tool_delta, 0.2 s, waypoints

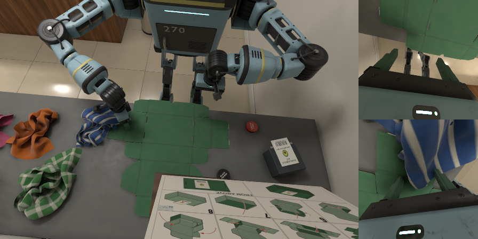R -234 875 430, -1 100 1, -44 -1 90, 80. L 132 754 488, -8 100 1, -99 -8 7, 100. Base. Camera 896, 3 90 44, 100 -3 0

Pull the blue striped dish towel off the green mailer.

R500500508500500500500 L500500499500500500500 B500500500
